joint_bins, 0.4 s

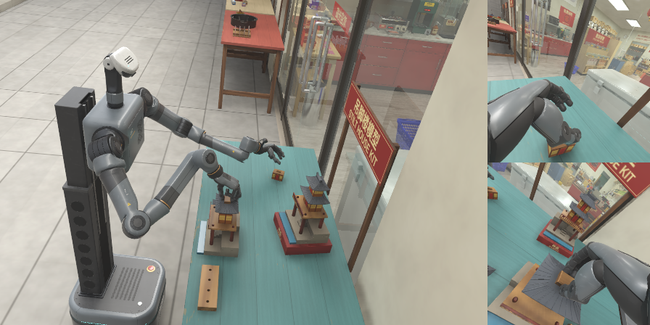R joints 29 42 -33 127 26 -94 51, 541 -135 239, 0 -1 -100, 100 5 0, 21, tips 16 27 124, 25 64 125, 6 65 124, -13 42 57. L joints 34 34 -31 58 -13 -42 140, 789 392 127, 77 -20 -61, -25 -97 -1, 47, tips 17 -15 123, 26 -78 124, 6 -78 125, -13 -40 67. Torso joints 708. Base. Camera 561 -1429 1273, 2 84 -55, 99 5 11

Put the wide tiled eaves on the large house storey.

124 128 130 128 126 131 131 16 128 128 128 128 128 128 128 128 128 128 128 128 128 128 128 128 128 128 128 124 128 128 128 128 128 128 128 128 128 128 128 128 128 128 128 128
